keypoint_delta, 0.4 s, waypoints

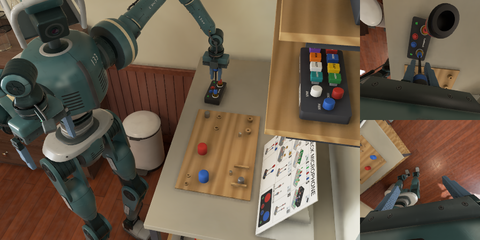R -342 619 565, 0 100 0, -60 0 -80, 110. L 108 1006 1318, 1 100 1, 94 -1 -34, 24. Base. Camera 1152, -4 69 72, 100 6 0

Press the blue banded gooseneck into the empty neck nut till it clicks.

R504499502499501500499500500 L500509501485500503508500495 B500500500
